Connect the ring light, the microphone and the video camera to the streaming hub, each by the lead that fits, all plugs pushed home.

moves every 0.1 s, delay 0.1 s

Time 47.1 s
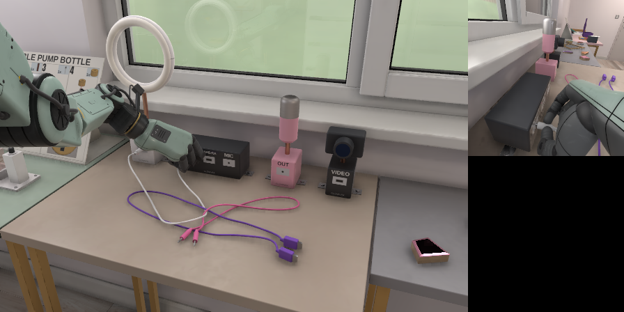C527 R472619482521586547591500460000t520543628i524567632m508554576r486551568e429546382

hold
hold
R500498502
R499498498
R499499497
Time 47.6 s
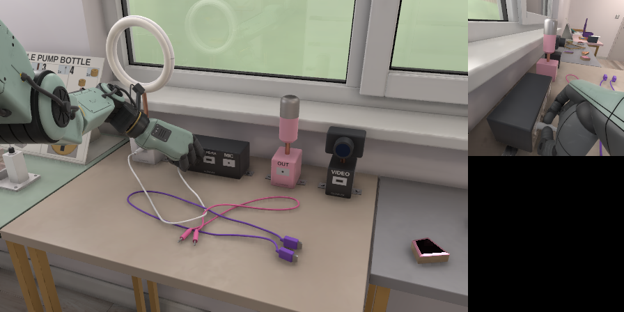C527 R472619482521586547591500460000t520543629i524567632m508554576r486551568e429548381

Rt504518490i504482488
hold
Rt503519489i504481487
hold
R499499499t502510495i502490494
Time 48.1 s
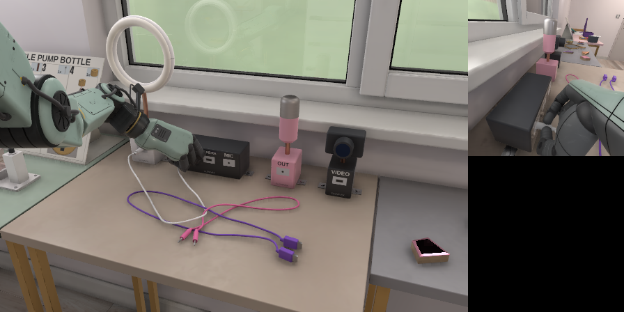C527 R472619481520586547592500460000t521543629i525566632m508554576r486551568e429548381

R500499500t499500500i499500500
Rt500499500
Ri500501500
Rt501499500
Rt500498500i500501500
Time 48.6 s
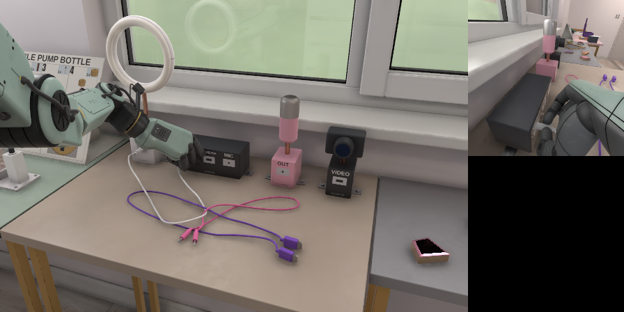C527 R472619481521586547592500460000t521542629i524568632m508554576r486551568e429548381

Rt500494499i499505499m500500501r500500501
Rt501492500i499511498m500499506r500498505
Rt501495500i499508499m500500507r500499506
Rt501500500i500503499m500500507r500499506
R500495500i500499500m500500507r500499506
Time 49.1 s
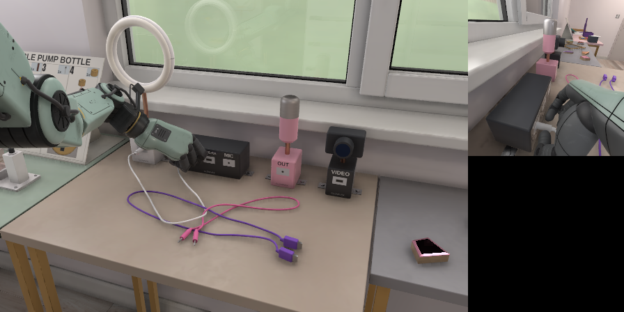C527 R471619481521586547592500460012t522535629i523577631m508553582r486550573e429548381

R501488498m499499506r500499505
R505484492500499500500r500499504
R512485484499496500500m500500502
R518488477498494501500
R525493469494490501500
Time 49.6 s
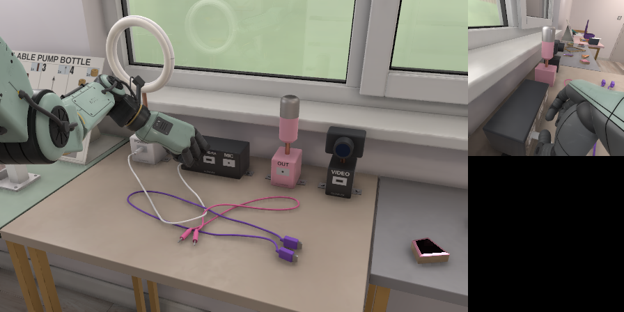C527 R475613477518586547593500464009t522536628i523576631m508552589r487548579e431555370

R530497463490486500500
R531500463486483500500
R529501466483482500500
R527501469482481500500
R526502471482480500500
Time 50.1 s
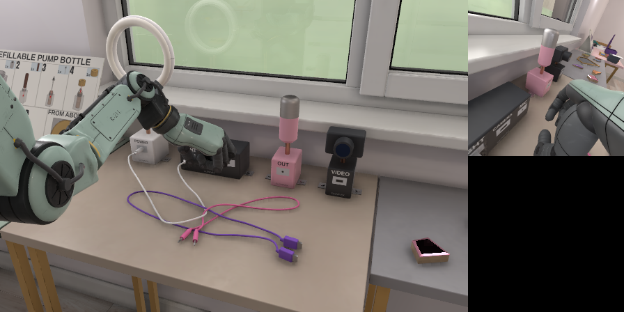C527 R490612457506596528600496493009t522536628i523576631m508553590r487548580e438563354

R524502473482479500500
R524502472481478500500
R523501472482477500500
R522502473483477500500
R523502473483476500500
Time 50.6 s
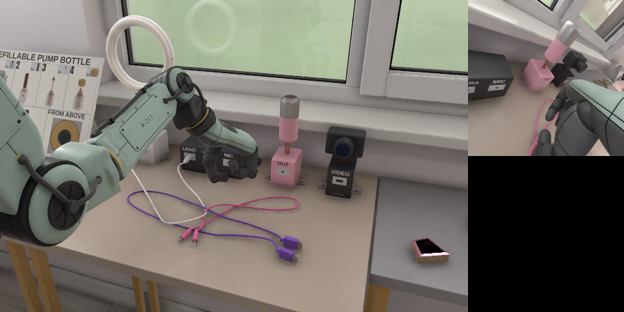C527 R503613440500600495593502536009t522536628i523576631m508552590r487548580e443564349

R523502472484476500500
R524502471485476500500
R524503469485475500500
R525504466485475500500
R527505463486477501500
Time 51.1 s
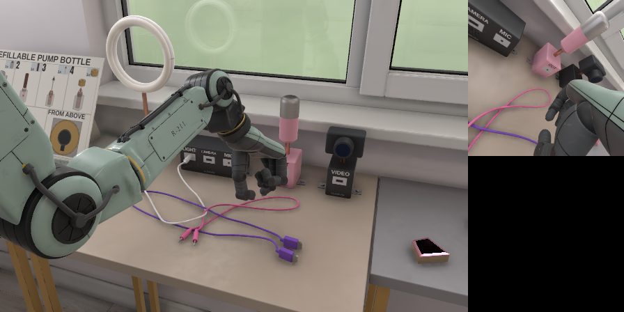C527 R517614423510594468567518572009t522536628i523576631m508553590r487548580e448564345

R526505465489481501500
R522506471491486501500
R516507479494492501500
R510509488497497500500
R505508494499499500500
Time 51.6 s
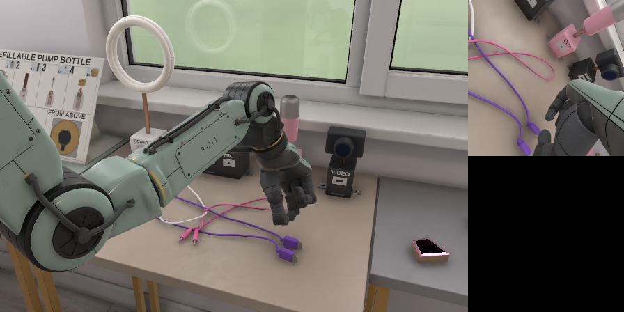C527 R529617407518588456545532583009t522536628i523576631m508552590r487548580e451564342

hold
hold
R499501500
R499506499
R499510498499500499500
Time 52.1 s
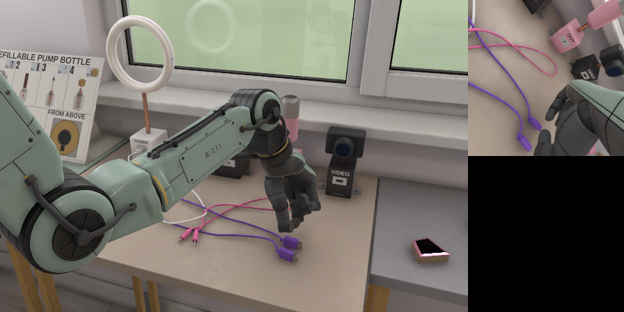C527 R529619406518588456545532583009t522536628i523576631m508552590r487548580e451565341

R499512499
R499511500500500500500
R500509500
R500507500
R500505500
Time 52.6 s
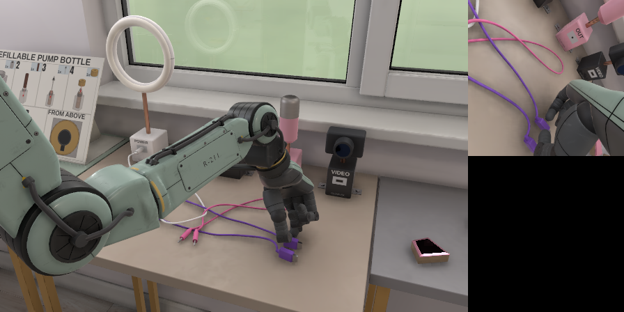C527 R529625405519587455545533583009t522536628i523576631m508553590r487548580e451565341

R500504500
hold
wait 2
Rt500501500i500498500
Rt500504500i501495500
hold
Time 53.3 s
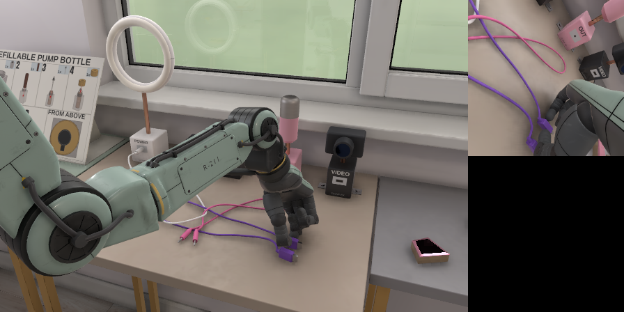C527 R529627405519587455545533583008t522537628i524575631m508552590r487548580e451565341

Rt500503500i501495500
Ri500495500
Rt500502500i500495500
Rt500499499i500499499
Rt501502498i501498497m500500497r500500497
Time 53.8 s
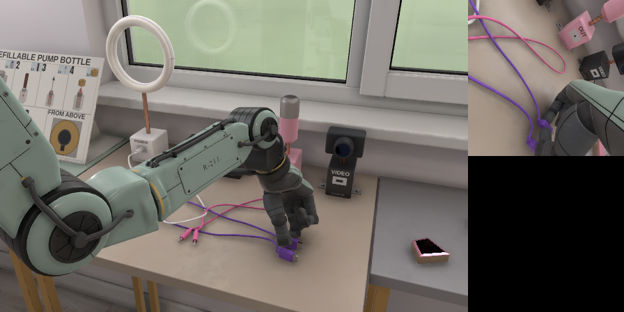C527 R529627405519587455545533583001t522540629i524569631m508553590r487548580e451565341

R500501499i501498498m500499496r500500496
Rt500504499i500497499m500500496
Rm500500496r500500497
Rm500500496r500500497
Ri501497499m500500496r500500497
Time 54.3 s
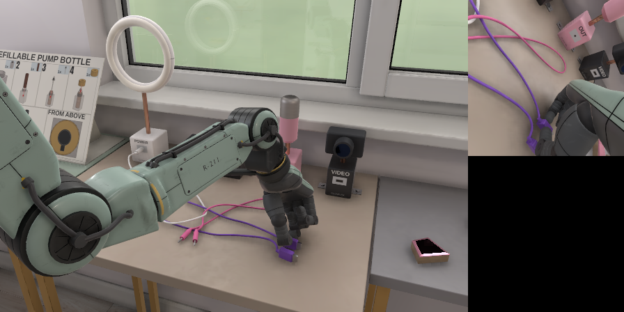C527 R529627405519587455545533583000t522541628i524568630m508552584r487549575e451565341

Rm500500496r500501497
hold
Rm500501497r500501498
R500501500
Rr500501498
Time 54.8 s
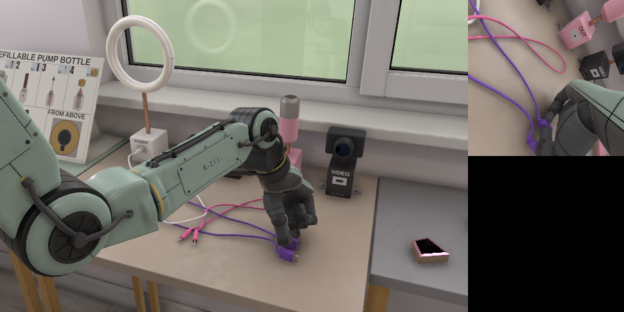C527 R529627405519587455545533583000t522541628i525568630m508553578r486550571e451565341

hold
hold
hold
hold
R500496501i500496498
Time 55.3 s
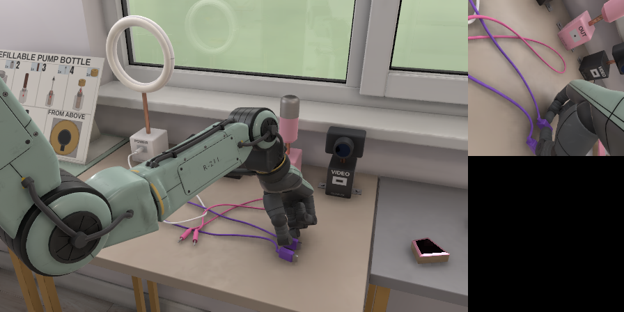C527 R529627405519587455545533583000t522541628i525568630m508553578r486551569e451565341

R501491503500498501500t501503499r500501499
R502490505499493502500t501504499m500500499
R502494506498487503500i501496498
R502497508498481504500
R502497509498476505500
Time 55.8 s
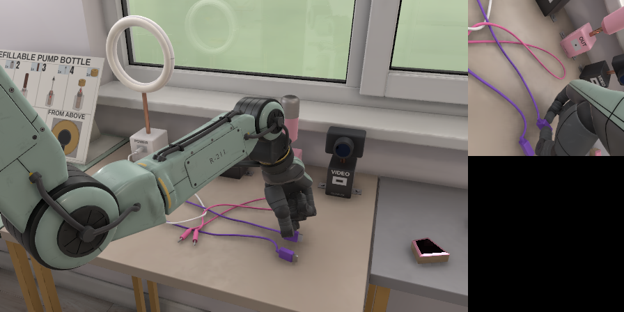C527 R530623408523587457527536589000t522542628i525568630m508553577r486552568e454564343

R502497508498474506500
R502499507499474506500
R503499507501474505500
R502499506502474504500
R502499505503473503500
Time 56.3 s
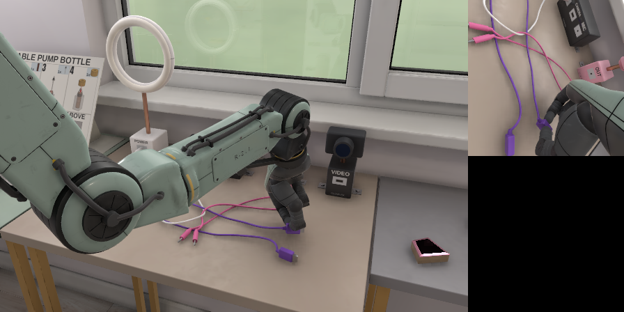C527 R532622413534590471477537590000t522542628i525568630m508553577r486552568e460561346

R502500505505473503500
R502500504506474503500
R503500505507475502500
R503500505508475502500
R503501505509475502500
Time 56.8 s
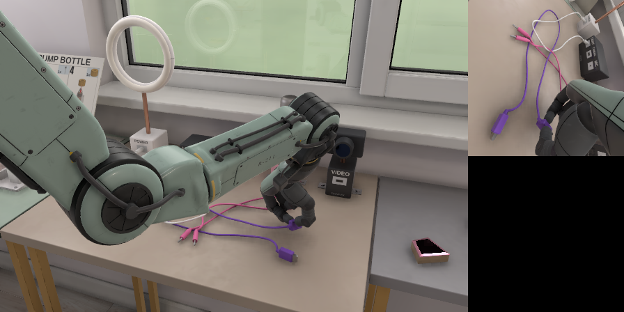C527 R533623417537593501434526571000t522542628i525568630m508553577r486552568e467558346

R505501505511476501500
R505502506511477502500
R505503506509481504500
R504504505506487506500
R503504505503492505500
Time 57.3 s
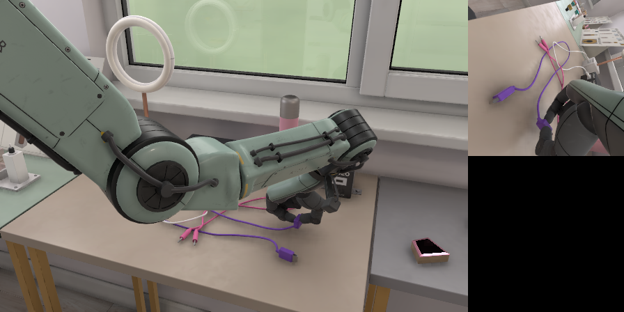C527 R535624422526592530411510544000t522542628i525568630m508553577r486552568e478551349

R502505504502495503500
R501506502
R500506500
R500503500
hold
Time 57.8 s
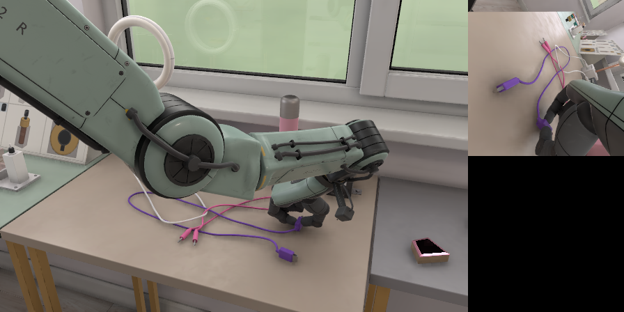C527 R535627423522592533409507540000t522542628i525568630m508553577r486552568e483547352

hold
Rt500501500i500497499
Rt500500501i500499500
Rt500499500i500501500
hold
R500501500t500499499i500501499
Rt500499500i500502500
Rt500494501i499506500m500500501r500500501
Rt500491502i499509500m500499506r500498505
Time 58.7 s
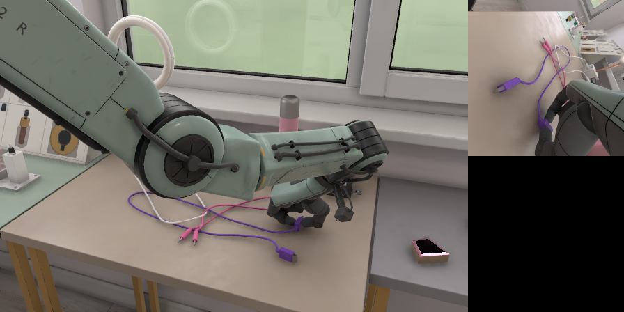C527 R535627423522592533409507540005t522538628i524572630m508553577r486552568e483547352

Rt500494501m500500507r500499506
Rt500499500m500500507r500499507
Rm500500507r500499506
Rr500498505
hold
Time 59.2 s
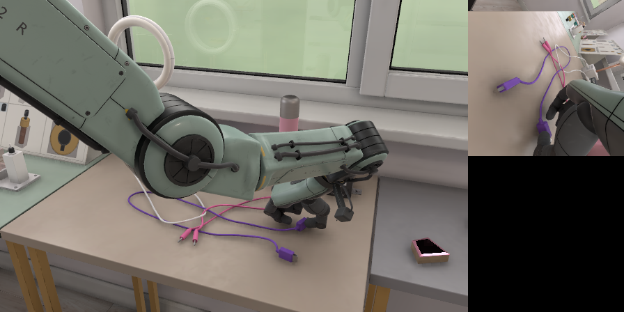C527 R535627423522592533409507540013t522534629i523579630m508553588r487549578e483547352

hold
R500492499t500496500i499504500m500500501
R499485499499502500500t500493500i499507500
R498483500496507500500t500490500i499509500
R497485500493513500500t498490505i498510505
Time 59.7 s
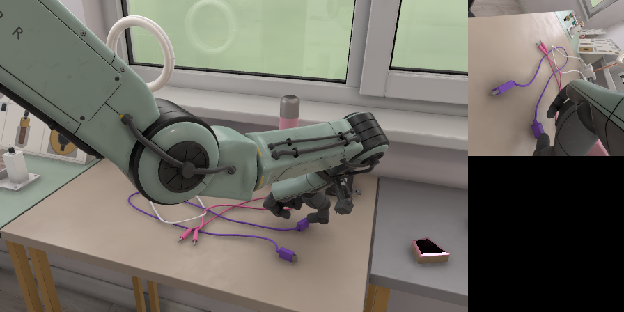C527 R535622423524593529411509545024t522527629i522586630m508553590r487548579e480550350

R497485500490519500500t497489511i498507509
R496484501488524501500t496490515i497510515
R497484501489526502500t499492513i499505513
R497486500489527503500t502496508
R498487500490527503500i501503503
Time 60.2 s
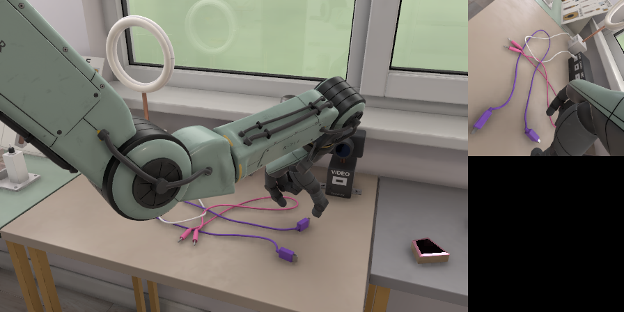C527 R533614421527596497438519576045t519512647i520598649m508553590r487548579e472554351

R498488501492527503500i500503501
R499489500493528503500t500499501
R499490499493529502500t500498500
R499490499494529502500t499499500
R499491499496529502500
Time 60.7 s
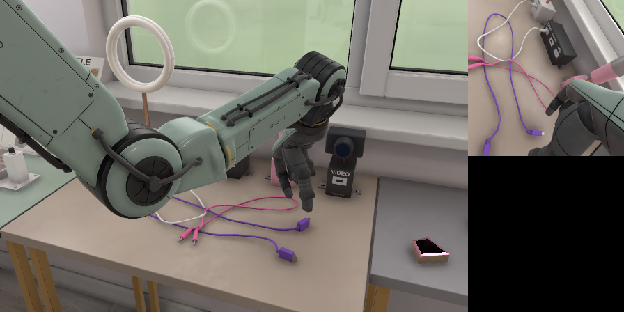C527 R532607420513595472485529594047t520511649i520601650m508553590r487548579e470554352

R499491499497528501500t499500500
R499491499498529500500
R500491498499529500500
R500491498500529499500
R499491497501529499500
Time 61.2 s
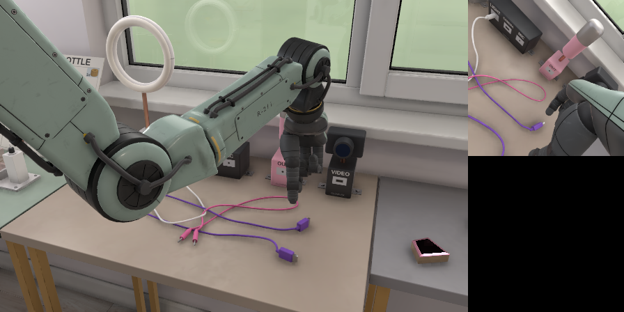C527 R531602419495594467537532587047t520511649i520601650m508553590r487548579e466556352

R498491497502529499500
R498491497504529498500
R498492497504528497500
R496493497504528497500
R496493498505528498500
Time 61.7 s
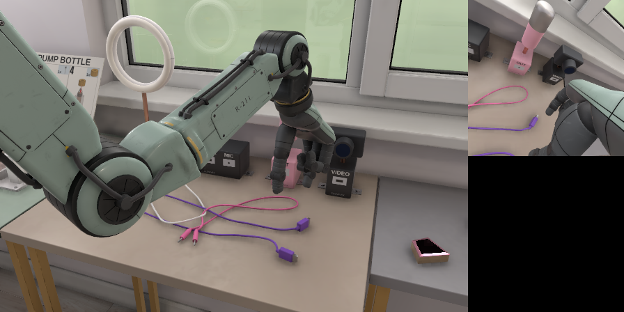C527 R529598418483597481579525556047t520511649i520601650m508553590r487548579e460560349

R496499500505529498500
R496505502505529498500
R497509502504528498500
R498510503504528498500
R498510503505529497500
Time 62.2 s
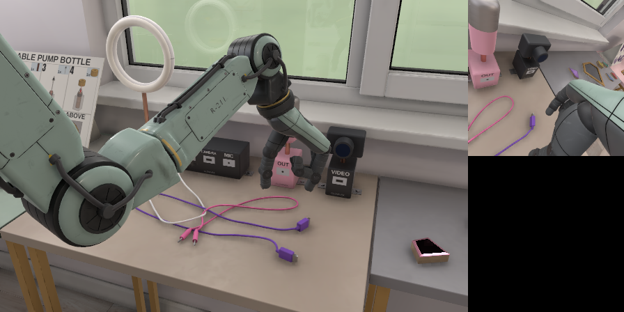C527 R527600419481598500598518508047t520511649i520601650m508553590r487548579e455561349

R498511503505529496500
R498511503505528495500
R497512504505528493500
R497514504504528492500
R497514505504527491500
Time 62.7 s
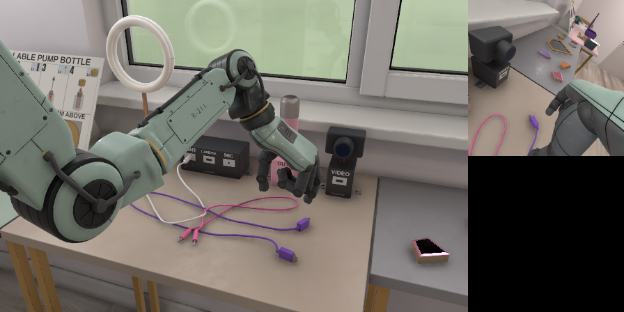C527 R527607422498599516589510456047t520511649i520601650m508553590r487548579e452561351

R497514505503524491500
R497514506502520491500
R498512505501515493500
R498509503501510495500
R499504502
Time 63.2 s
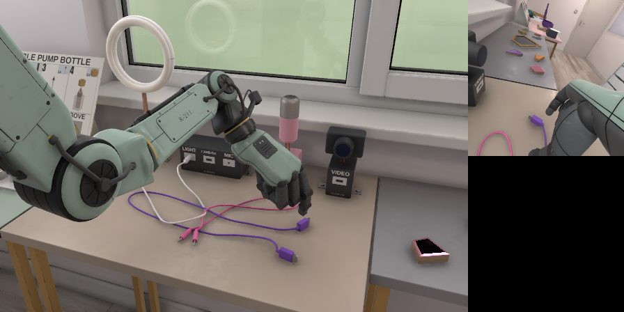C527 R526614424518597518570500428047t520511649i520601650m508553590r487548579e450559358

R500501500500501500500
hold
R500500500
R500500501
R500502505500501500500
R501504510500502500500
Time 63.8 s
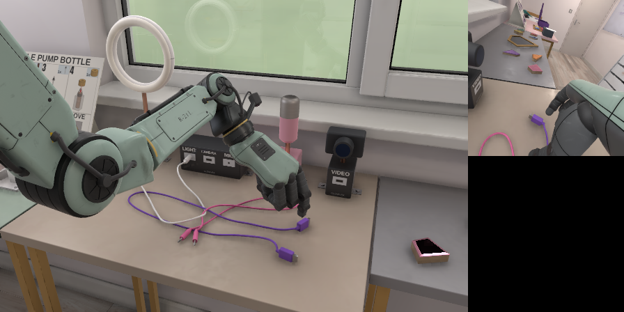C527 R526614425518597517569500427047t520511649i520601650m508553590r487548579e451558359

R501504512500502500500
R500504511501502500500
R500507506
R500510501
R500510500500500500500
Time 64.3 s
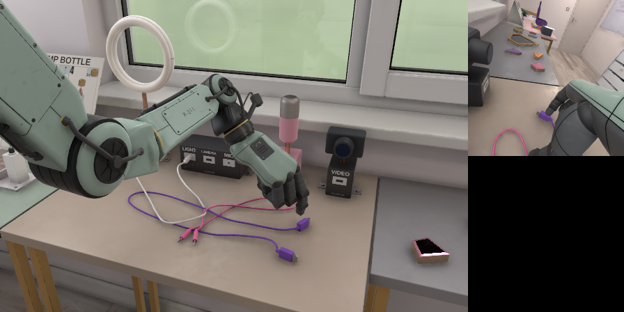C527 R527618430519597517566500425047t520511649i520601650m508553590r487548579e453555364

R500508500
R502505498
R503505497
R504505496i500501501
R504505496i500503501
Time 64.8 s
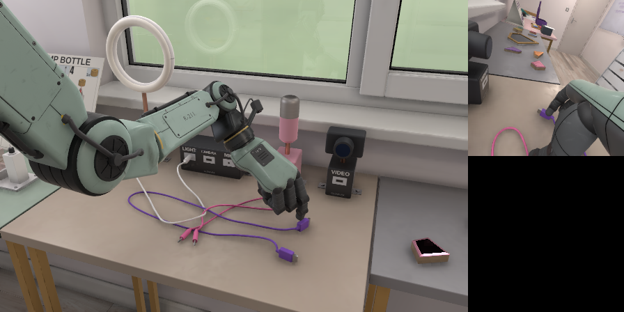C527 R527620429520596517566499425046t520511649i520599649m508553590r487548579e453555364

R503506496i500505501
R502508496i500506500
R501509497i500507500
R501510498i499508500
Ri499508500
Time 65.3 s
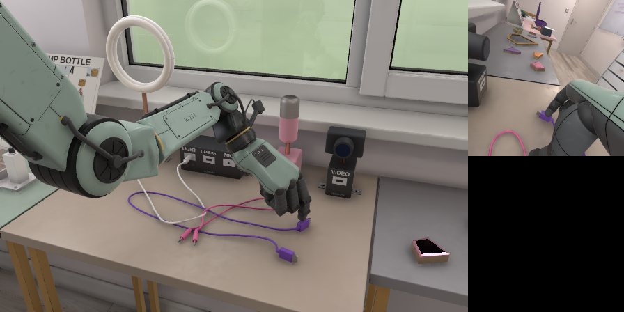C527 R528620428521596517566499425046t520511649i520598650m508553590r487548579e453555364

Ri499509500
R501506498i499509500
R500502498i499507500
R501495500
R500491499i499498500
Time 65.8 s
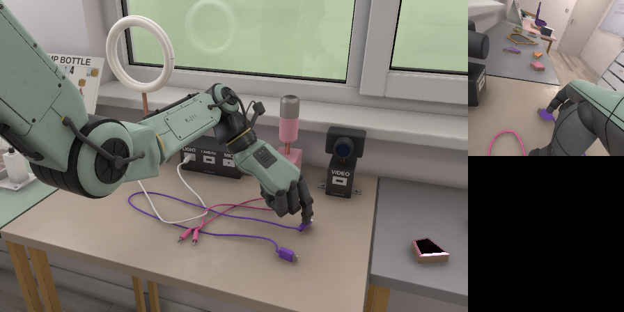C527 R529620428520597517566499425050t519511649i519608650m508553590r487548579e453556363

R500493499i500496500
Ri501495500
Ri501496500
hold
R500500499t500500499i500498499
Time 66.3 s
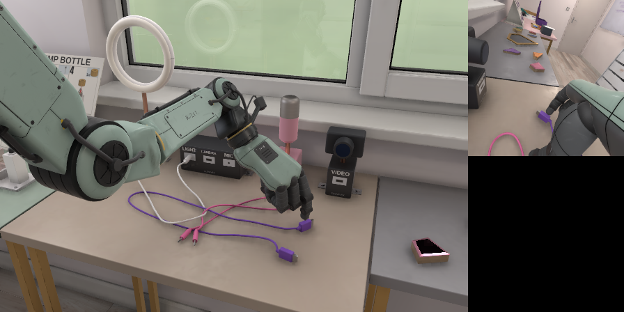C527 R529618428519597517566500425048t519511649i520602650m508553590r487548579e453556363

R502501494500503500500t500504494i500495493
R504503488500506500500t501508486i501492487
R506505487500506500500t502510482i502492484
R505506487500506500500t502509487i502492489
R504505489500506500500t501509494i501492495
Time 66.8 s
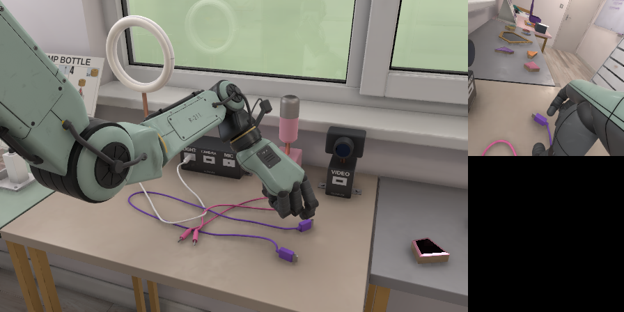C527 R531619423520597516561500420031t521521632i521591634m508553590r486548579e454556362

R503505490500505500500i501491498
R503505492500504500500t500506499
R503506493500503500500t500497500i500498499m500500499
R502506495500502500500t500498500i500499500m499500500
R501505497t500502500
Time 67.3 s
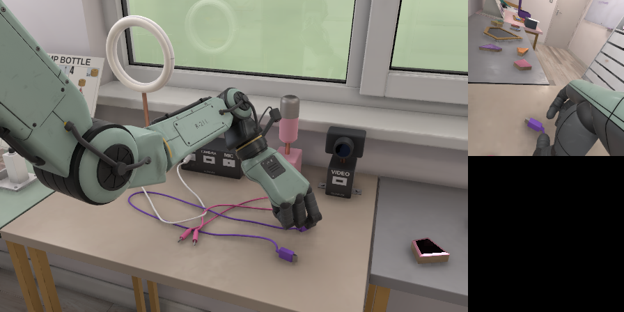C527 R532622418522596515554501416020t522528629i523581630m508553589r487548579e455556361

R501503499
Rt500501500i500499500
Rt501502499i501497499m501500498r500501498
Rt501500500i500499500m501500500r500501500
R499499500t500499500i499503500m500500501r500500501
R499495501t500495500i499508500
